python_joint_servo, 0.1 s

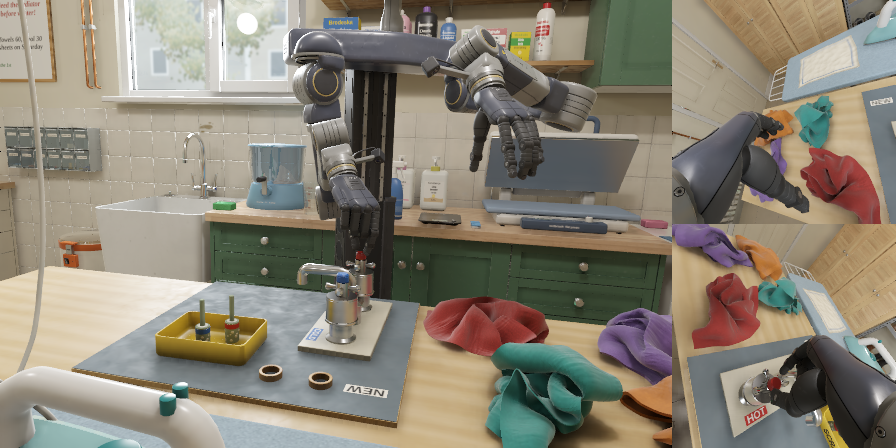R joints 82 -10 -71 124 6 -87 -25, 401 -195 148, 0 0 -100, 98 20 0, 13, tips 15 28 124, 16 67 125, 7 45 63, -10 42 56, -22 41 51. L joints 10 82 -73 86 45 -93 68, 546 -15 309, 0 0 -100, -100 0 0, 96, tips 15 12 123, 21 -106 124, 4 -106 125, -13 -107 122, -28 -104 102. Torso joints 721. Base. Camera 1223 -491 352, -94 28 -18, 28 96 3
right.servo_j([1.438, -0.175, -1.238, 2.167, 0.102, -1.516, -0.430])
right.gripper.move(0.013)
right.move_thumb(0.015, 0.028, 0.124)
right.move_index(0.016, 0.067, 0.125)
right.move_middle(0.007, 0.045, 0.063)
right.move_ring(-0.010, 0.042, 0.056)
right.move_little(-0.022, 0.041, 0.051)
left.servo_j([0.177, 1.427, -1.279, 1.508, 0.785, -1.629, 1.180])
left.gripper.move(0.096)
left.move_thumb(0.015, 0.012, 0.123)
left.move_index(0.021, -0.106, 0.124)
left.move_middle(0.004, -0.106, 0.125)
left.move_ring(-0.013, -0.107, 0.122)
left.move_little(-0.028, -0.104, 0.102)
torso.move(0.721)
base.move(0.000, 0.000, 0.000)

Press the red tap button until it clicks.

right.servo_j([1.424, 0.088, -1.374, 2.141, 0.219, -1.516, -0.162])
right.move_thumb(0.014, 0.028, 0.124)
right.move_index(0.016, 0.066, 0.125)
right.move_middle(0.006, 0.045, 0.069)
right.move_ring(-0.010, 0.041, 0.059)
right.move_little(-0.022, 0.040, 0.054)
left.servo_j([0.175, 1.427, -1.279, 1.506, 0.785, -1.629, 1.179])
